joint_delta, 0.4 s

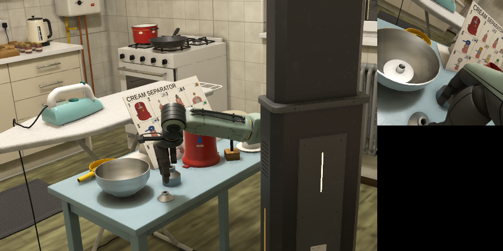R joints -90 -7 112 -39 -102 80, 206 349 88, 1 0 -100, 100 1 1, 22, tips 19 27 149, 20 85 150, 8 52 89, -13 48 80. Torso joints 694. Base. Camera -1189 544 723, 93 -19 -32, -22 -98 -5

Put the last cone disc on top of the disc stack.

R501500495506505504501t500500500i500499500m499500500r500500500 B500500500
